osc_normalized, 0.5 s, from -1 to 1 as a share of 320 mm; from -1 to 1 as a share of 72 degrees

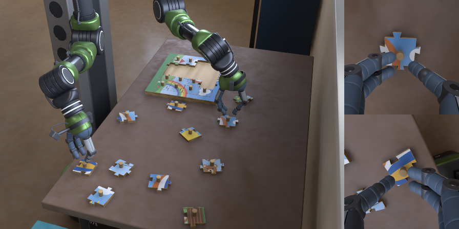R 271 -517 58, 0 0 -100, -96 27 0, 18, tips 0 -18 146, 12 17 146, -12 17 147. L 570 -94 59, 0 0 -100, 97 25 0, 18, tips 0 18 146, 12 -17 147, -12 -17 147. Base. Camera 928 -1207 852, -38 72 -58, 89 46 0

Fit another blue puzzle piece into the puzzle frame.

[0.000, 0.000, 0.000, 0.000, 0.000, 0.000, 0.72, 0.000, 0.000, 0.000, 0.000, 0.000, 0.000, 0.000, 0.000, 0.000, 0.000, 0.006, -0.002, 0.000, 0.000, 0.000, 0.71, 0.000, 0.000, 0.000, 0.000, 0.000, 0.000, 0.000, 0.000, 0.000, 0.000, 0.000, 0.000]
